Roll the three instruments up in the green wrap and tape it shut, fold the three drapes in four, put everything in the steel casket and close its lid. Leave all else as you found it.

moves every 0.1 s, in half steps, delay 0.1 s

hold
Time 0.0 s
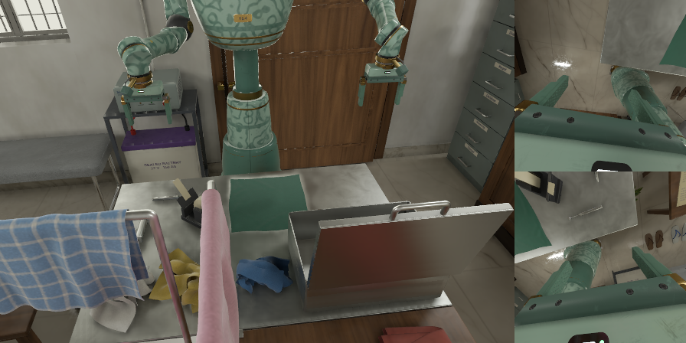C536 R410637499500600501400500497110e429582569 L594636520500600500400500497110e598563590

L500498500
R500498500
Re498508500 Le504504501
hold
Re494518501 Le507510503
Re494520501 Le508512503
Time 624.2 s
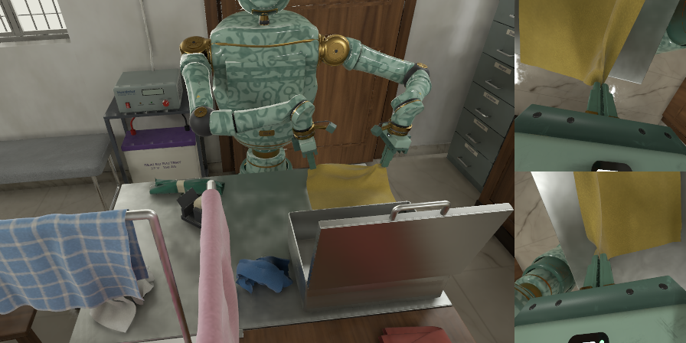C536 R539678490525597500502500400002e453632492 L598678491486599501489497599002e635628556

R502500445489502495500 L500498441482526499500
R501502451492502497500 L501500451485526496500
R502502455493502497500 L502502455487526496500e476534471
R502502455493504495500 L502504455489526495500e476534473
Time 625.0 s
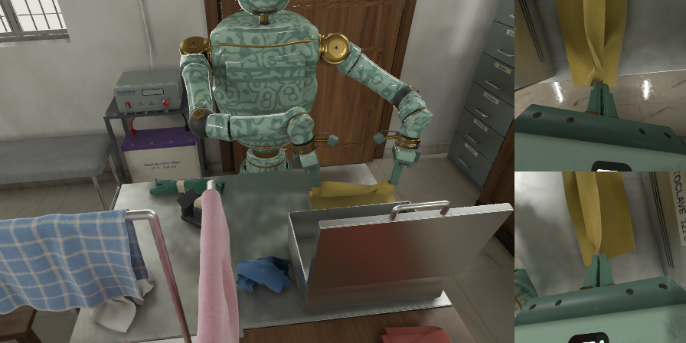C536 R540679469531594489499488401002e453633492 L598679469486598487525516595002e625643543

R501524464 L501526464491522495500
R501526465 L501526465491520495500
R500528474 L502526471492516497500
R501530480 L501528478494512499500
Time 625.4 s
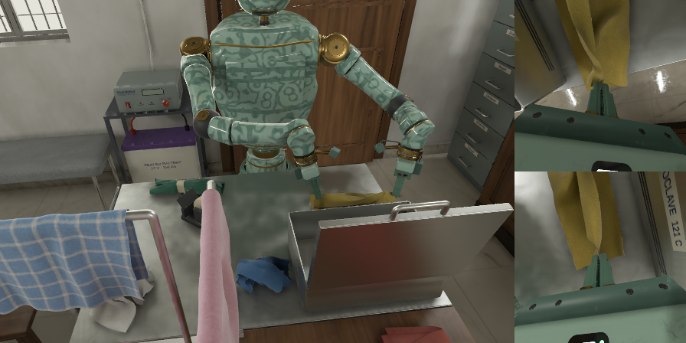C536 R540684460531594488499488401002e456635493 L599684461487598484542520589002e620648538

R502530484 L501530482495510497500
R500528484 L500528484495510497500
R499516490 L499518490
R500504498
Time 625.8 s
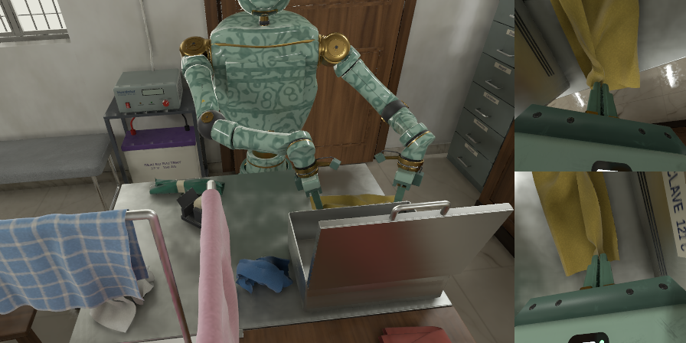C536 R540691456531594488499487401002e459637495 L599691456487597482550523583002e615652536

hold
hold
hold
R498484512 L500484512502498502500
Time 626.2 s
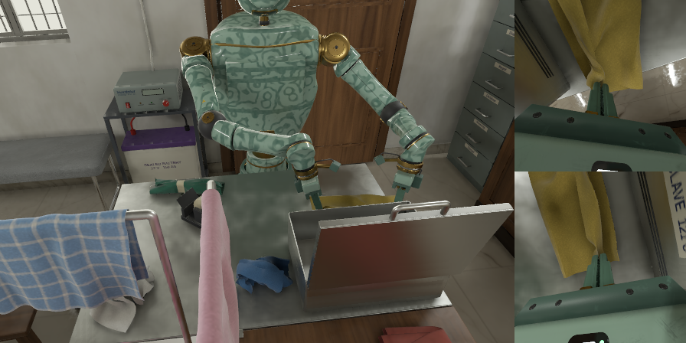C536 R540692455531594487499487401002e459637495 L599692455487597481552523582002e615653536

R497468523502500500500 L499468524506494501500
R498462527504498499500 L500464530508492501500
R498468527506498499500 L498468529508492503500e515482506
R499484522506498501500 L499482522508494503500
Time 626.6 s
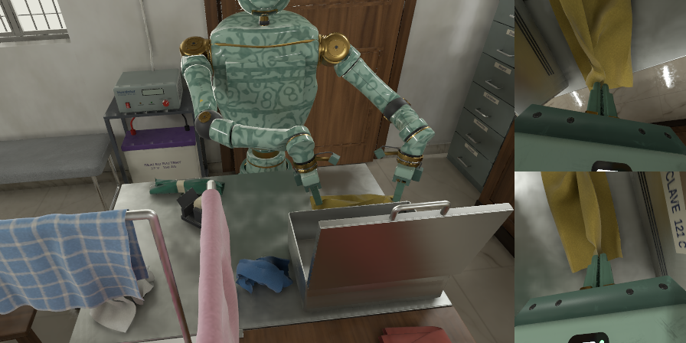C536 R540687458531594488499488401002e457636494 L599687459487598483548521585002e618649537

R498498516504498501500 L501498518506494501500
R500506514504498499500 L500506516506496501500
R498508512504498499500 L498508514506498501500
R499512504506500499500 L499512506504500499500
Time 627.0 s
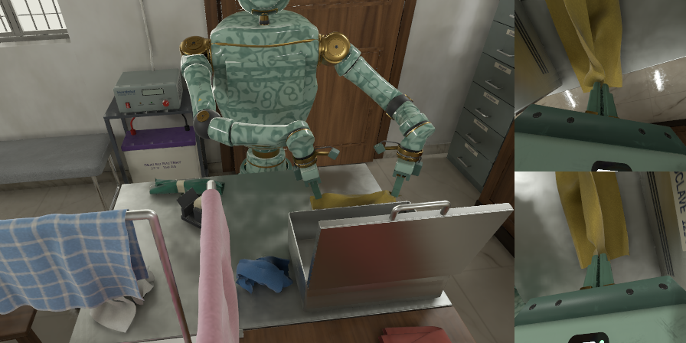C536 R540686462531595492500492400002e456636494 L599686463486598488544517588002e620648539

R499518496506500501500 L500518498504502499500
R501522492504498501500 L501522494504504499500
R501520494502498500500 L499520494504506499500
R500510498 L500510498
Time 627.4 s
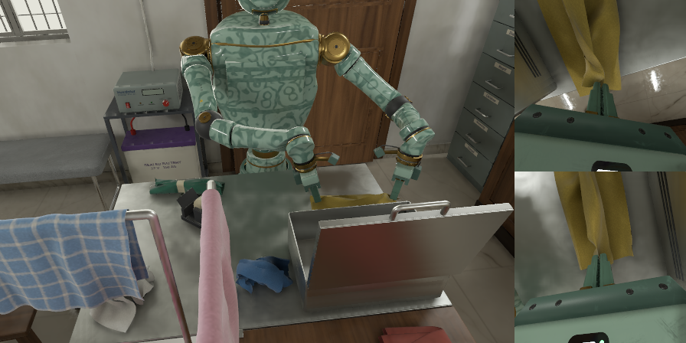C536 R539690462531595496501496400002e457637495 L599690463486599491545514588002e619649537

L500502500
hold
hold
R500476514 L498476514500490500500
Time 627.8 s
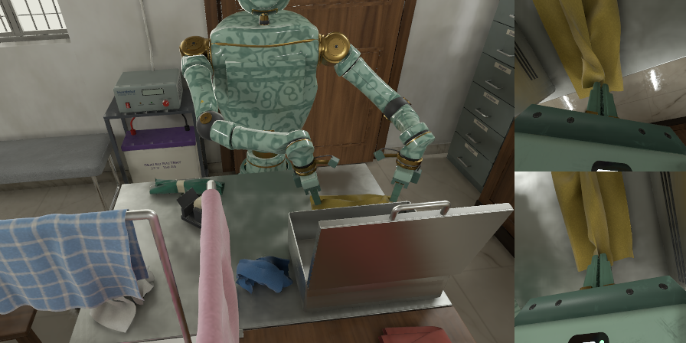C536 R540691462531595497502496400002e458638495 L599691463486599493547513587002e618649537

R498454527502500500500 L498454529502480500500
R497444535502500502500 L499444536504476501500
R499446535 L499448536505476503500
R499460535502500502500 L499460536507478503500
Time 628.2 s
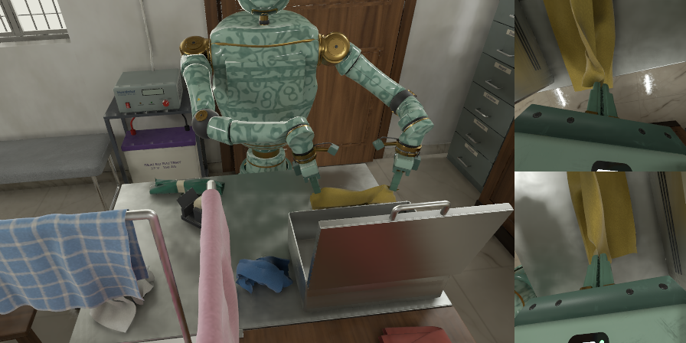C536 R539682467531595497501497400002e455635494 L598682468487599492534512593002e623644540

R499474536503498504500 L498472541510478503500
R498480539505498503500 L498478543510478503500e523472519
R498478541505500503500 L500480542510478501500e521474521
R498480539503500504500 L500480540510478501500
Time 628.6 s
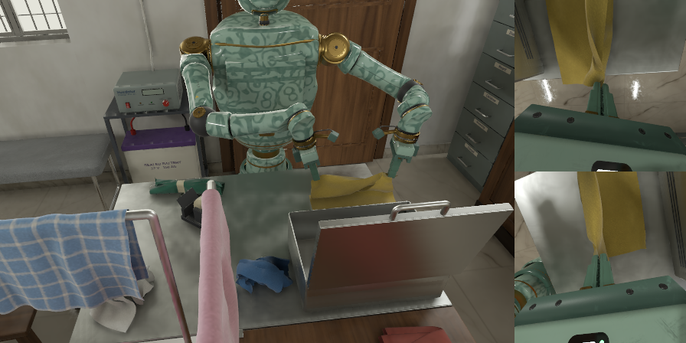C536 R539676474530596499502498400002e454632492 L598676475487599495520508598002e629637545

R500482538503498504500 L500480540510478503500
R499492533505498503500 L499492535508482503500
R500504526506498501500 L498504529508486501500
R499510522506498499500 L499510524508488499500
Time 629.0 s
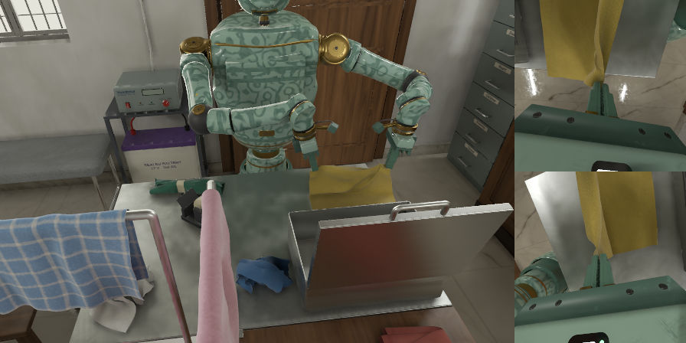C536 R539673482527596502503501400002e453630491 L598674484486599500504501600002e633631549

R499512520 L499510520506492499500
R500512500 L500510500500504500500
R501512476498500500500 L501512476496516501500
R501512464496502501500 L501514464494522501500
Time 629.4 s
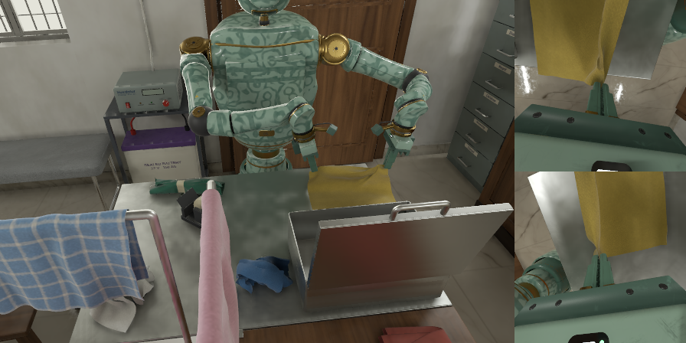C536 R539676484527596504503503400002e453632492 L598676486487599502503498600002e634630551

R500514462496502499500 L500512462492522499500
R499512464 L501510464492524499500
R499510464497500496500 L501510465494526499500
R500510462499500494500 L501510465496526499500
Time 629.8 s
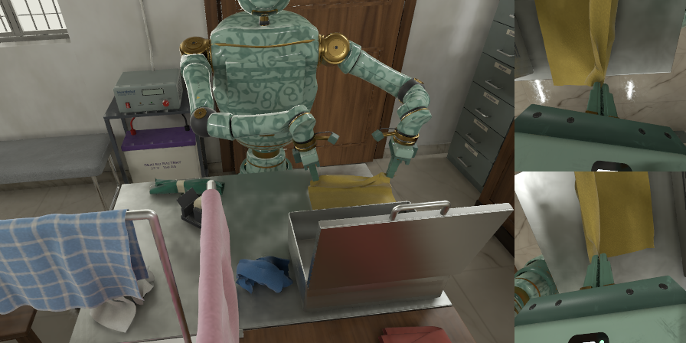C536 R539679476528596502503501400002e454633492 L598679477486599500521503598002e630636545

R500510462 L501512465496526499500e474528471
R502516469 L502516469496524499500
R502520475 L501522476496520499500
R501522478 L501522478496518499500
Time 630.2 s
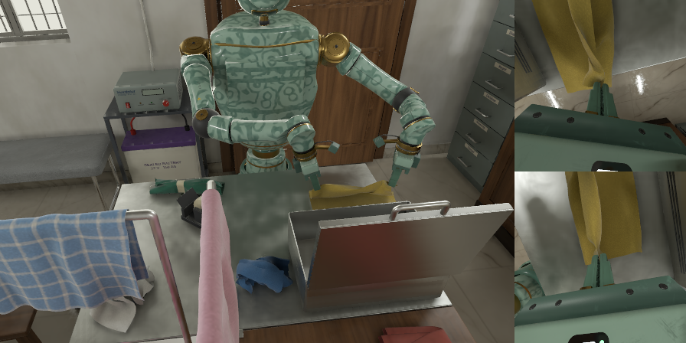C536 R539683468530595502503501400002e455634493 L599683470487599500539505592002e625642539

R499524478 L501522478496516501500
R499524480 L499522480498514500500
R502524484 L500524484498512498500
R500524486 L500524486498512498500
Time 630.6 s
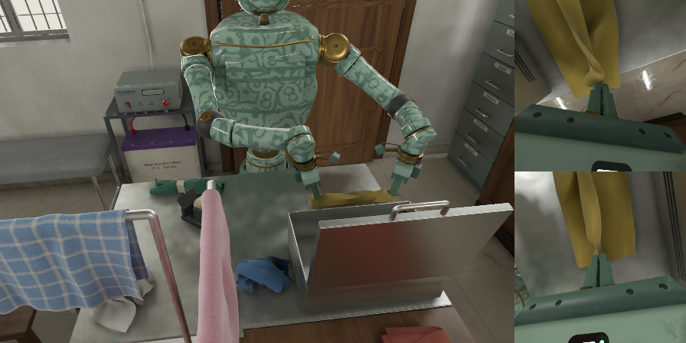C536 R540688463530595502503501400002e458636494 L598688466486599500549507587002e620646536

R500522488 L500522486498510500500
R499512494 L501512492498506500500
R500502498 L500504498
hold
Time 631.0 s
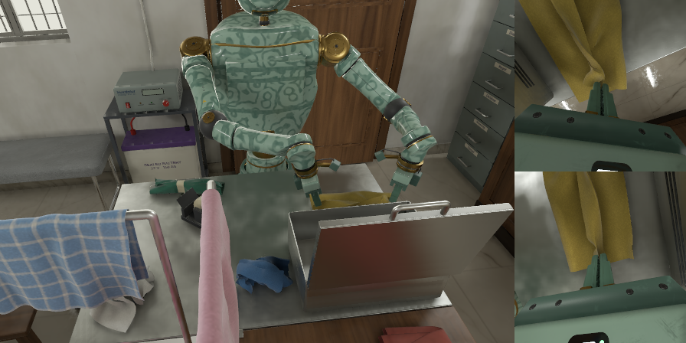C536 R540692461530595502503501400002e460637495 L599692463486599500554508584002e617649534

R500498502500500498500
hold
hold
R500498500500500500510 L500498500500500500510
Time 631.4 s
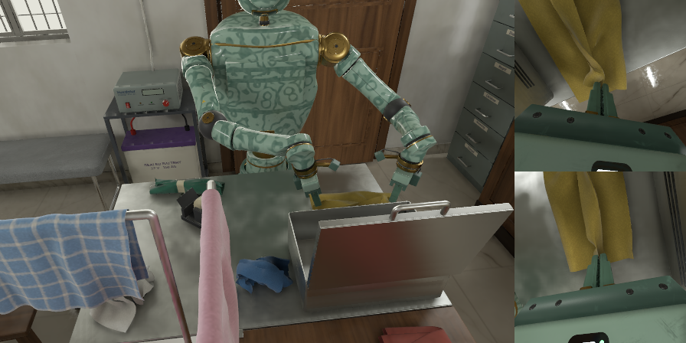C536 R540692461531595501503500400002e460637495 L599692463486599499554508584002e617649534

R500498500500500500518 L502498500500502500518
R500498498
R500498498498500500500 L500498498
R501496490494502501500 L499496490494496499500
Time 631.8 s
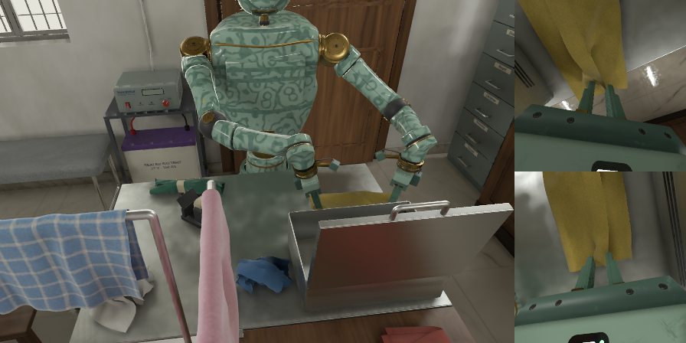C536 R540692461531595501503501400020e460637495 L599692463486599500555508583020e617649534

R499496482490504499504 L500494484490492499504
R499496480490504499500 L499494482488492500500
R499494478490504499500 L501492480488490500500e492512503
R496476484490504499500 L502476486493484505500e498502500
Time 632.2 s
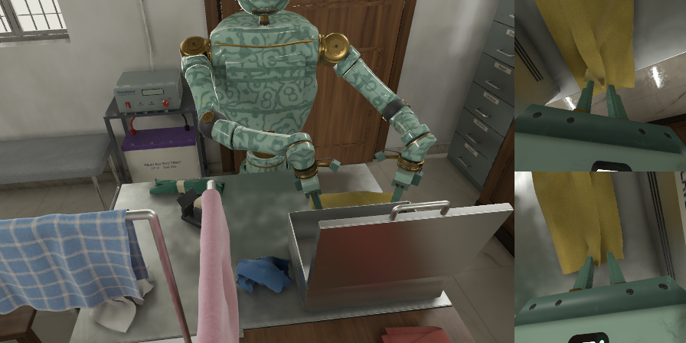C536 R540691457531595494500494400024e460637495 L599691459487599492551514585024e616650534

R489458494490506499500 L505458491497476510500
R485450496490508499500 L507450495498472512500
R488452498490508499500 L506454497500472512500
R486456502494508499500 L506464501504474514500
